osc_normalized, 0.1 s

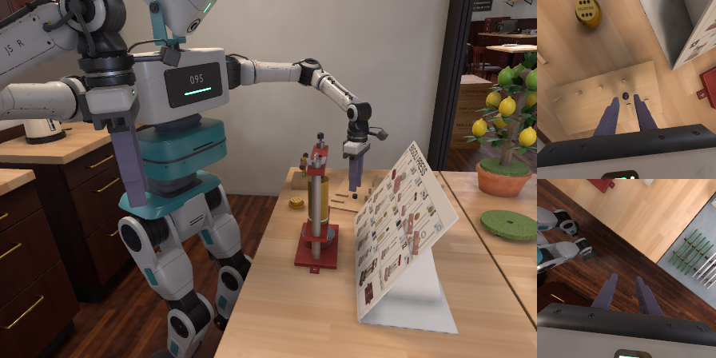R 400 -395 349, 1 0 -100, 77 -64 0, 42. L 475 365 57, 0 0 -100, 0 -100 0, 34. Base. Camera 850 -665 571, -54 74 -41, 82 56 -6

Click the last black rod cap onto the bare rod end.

[0.000, 0.000, 0.000, 0.000, 0.000, 0.000, 0.34, -0.002, 0.002, -0.008, -0.008, 0.010, 0.011, 0.47, 0.000, 0.000, 0.000]
